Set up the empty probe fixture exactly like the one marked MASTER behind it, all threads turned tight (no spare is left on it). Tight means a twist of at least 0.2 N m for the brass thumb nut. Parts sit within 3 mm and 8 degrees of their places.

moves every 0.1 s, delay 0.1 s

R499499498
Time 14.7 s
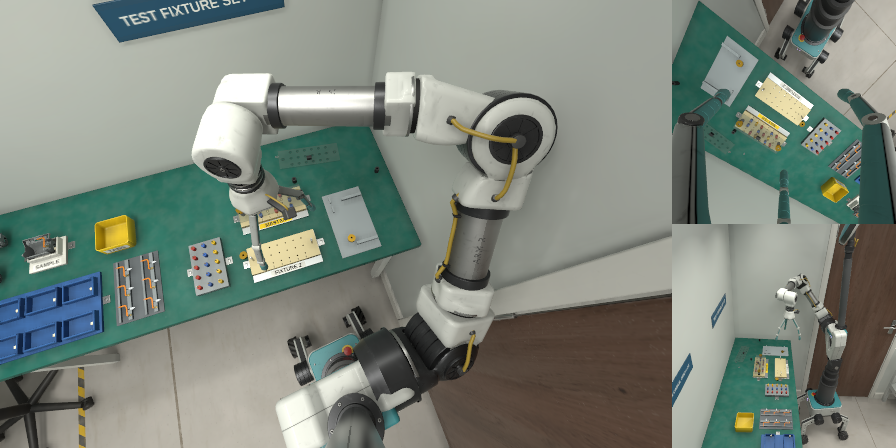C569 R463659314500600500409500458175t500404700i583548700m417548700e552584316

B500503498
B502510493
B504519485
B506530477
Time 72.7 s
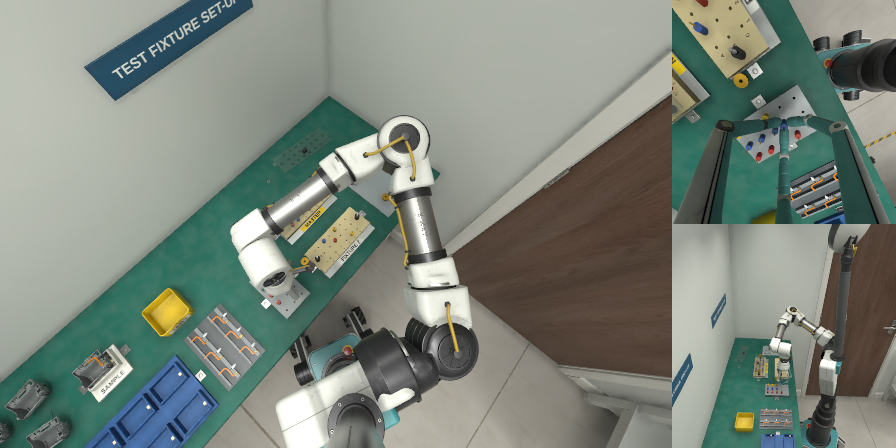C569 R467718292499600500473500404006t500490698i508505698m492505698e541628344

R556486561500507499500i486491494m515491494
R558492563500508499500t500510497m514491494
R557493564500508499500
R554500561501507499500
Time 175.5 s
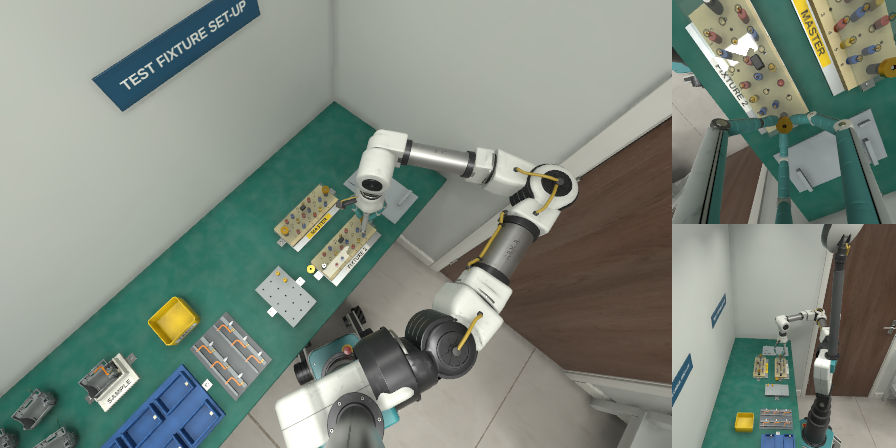C569 R521722341500600500540500592018t500484698i514508699m487507698e607646326

R499499500501572500500e502499498
R499499500501572500500
R499499500501572500500
R499499500500572500500e503500498
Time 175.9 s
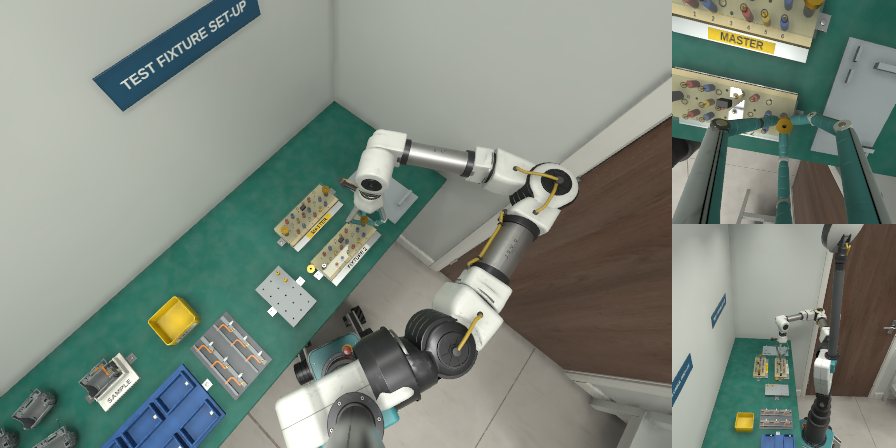C569 R520722341500600500595500532018t500485698i514508699m486507699e607646326

R500499500500572500500
R500499500500572500500
R500499500501572500500t500518494m526489489e501498498
R500499500501572500500
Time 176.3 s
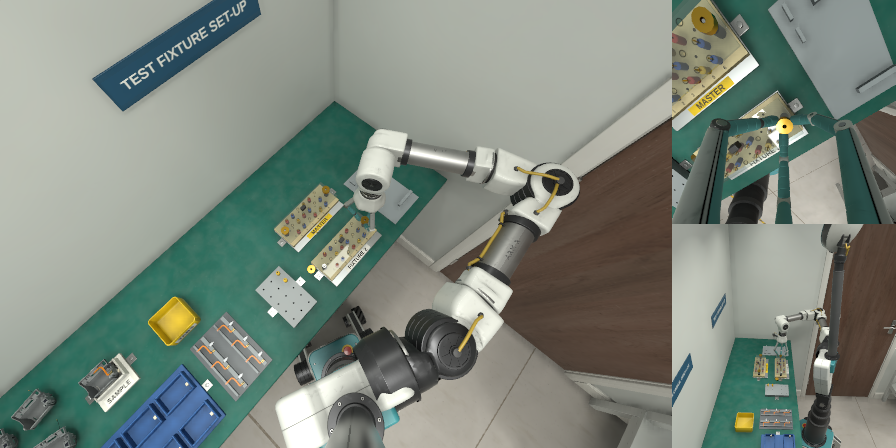C569 R521722341500600500588500452018t500485698i514509699m487508699e608645326

R500499500501572500500
R500499500500573500500
R500499499500573500500i475485488e503500498
R500499499500572500500
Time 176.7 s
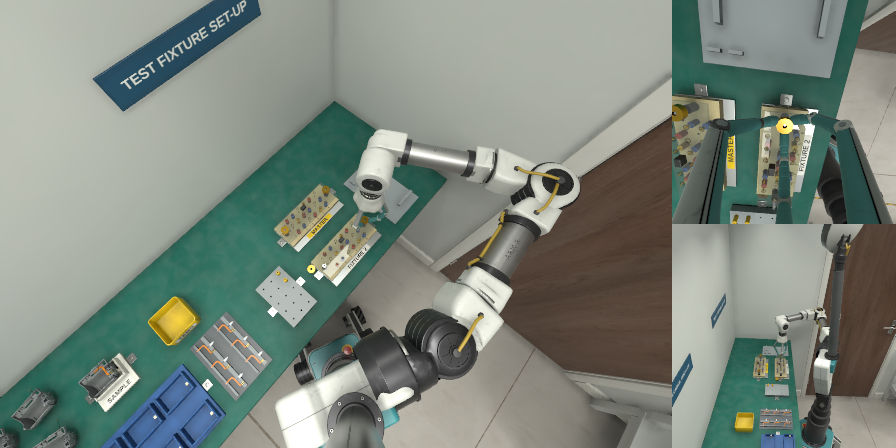C569 R520722341500600500523500403018t500485698i514508699m487508698e608645326

R500499499500572499500
R501499499500572499500e501499499
R500499498500572499500
R500499498501572500500
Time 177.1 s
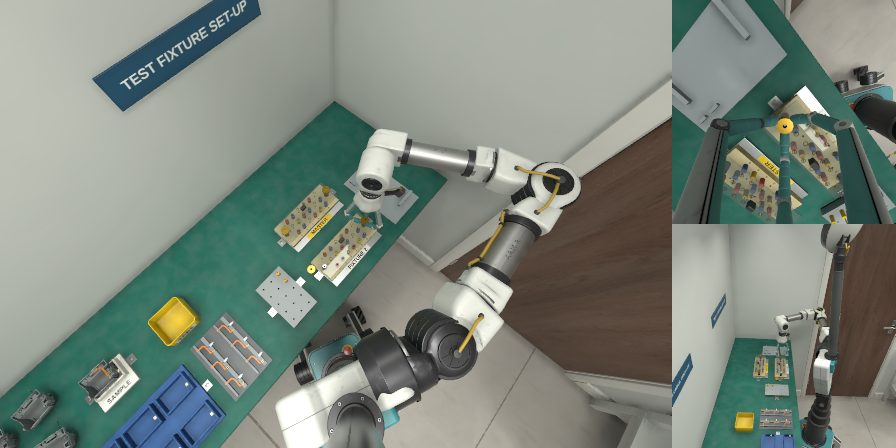C569 R521722341500600500435500424018t500485698i515508699m488508698e607644326

R500499498501572500500e502499498
R500499498500572500500i473486488m524488490
R500499498500560500500
R499499498500538500500
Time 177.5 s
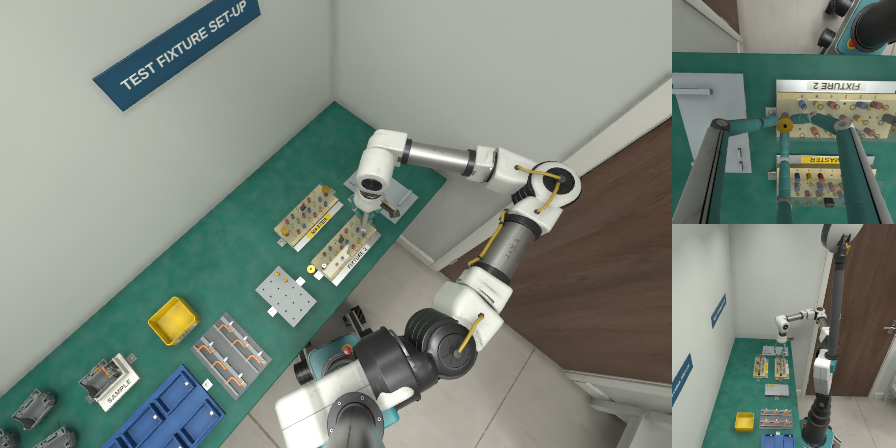C569 R521722342500600500400500491018t500485698i515508699m488508698e607644326

R499499498
hold
hold
hold
